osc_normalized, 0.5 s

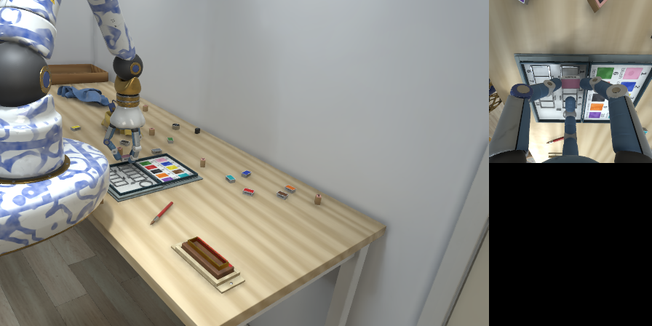R 368 189 51, 0 -1 -100, 88 -48 0, 31, tips 0 -24 146, 21 13 146, -19 10 146. Base. Camera -121 -761 517, 65 65 -40, 74 -67 12

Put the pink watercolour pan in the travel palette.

[-0.009, 0.009, -0.026, 0.001, 0.008, -0.008, 0.61, 0.000, 0.000, 0.000, 0.000, 0.000, 0.000, 0.000, 0.000, 0.000, 0.000, 0.000, 0.000]
